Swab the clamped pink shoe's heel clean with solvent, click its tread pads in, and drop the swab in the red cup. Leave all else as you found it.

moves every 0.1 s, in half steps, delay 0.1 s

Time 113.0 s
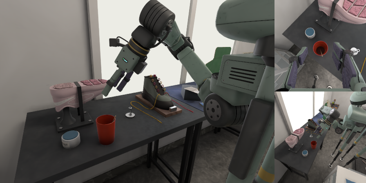C519 R482538366448583520537501593065e552508433

hold
hold
hold
hold
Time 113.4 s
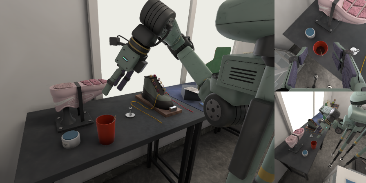C519 R482538366448583520537500593065e552508433

hold
hold
hold
hold
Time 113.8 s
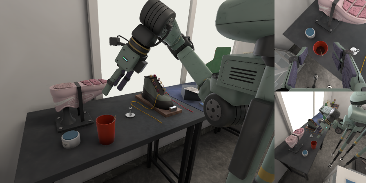C519 R482538366448583520537500593065e552508433

done
